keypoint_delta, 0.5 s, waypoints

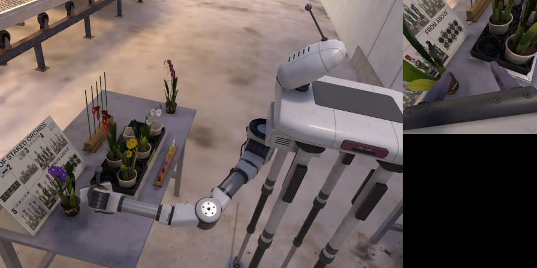R -310 964 839, -34 59 73, 90 -1 43, 80. Base. Camera 1107, 8 61 79, 99 -13 0

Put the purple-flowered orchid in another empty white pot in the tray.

R467499479468514412418515478 B500500500
